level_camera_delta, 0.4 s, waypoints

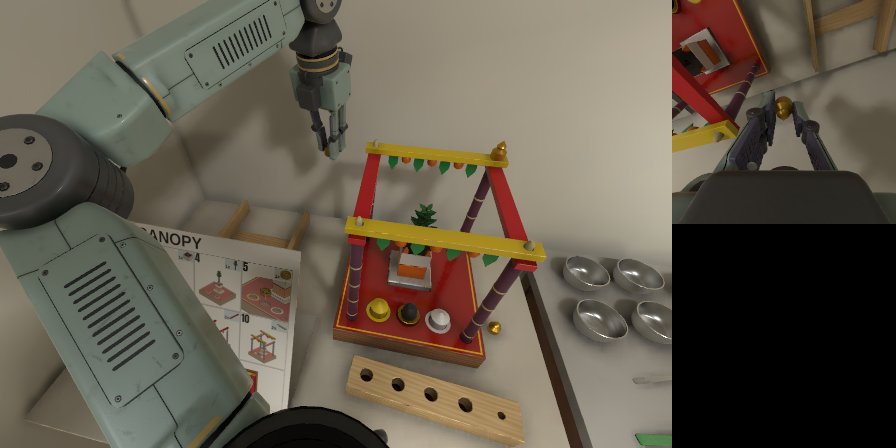R -12 286 519, 10 98 16, -85 0 53, 22. Base. Head -14 44. Camera 1345, 0 70 72, 100 0 0

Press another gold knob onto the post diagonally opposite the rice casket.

R568431486500500500479 B500500500
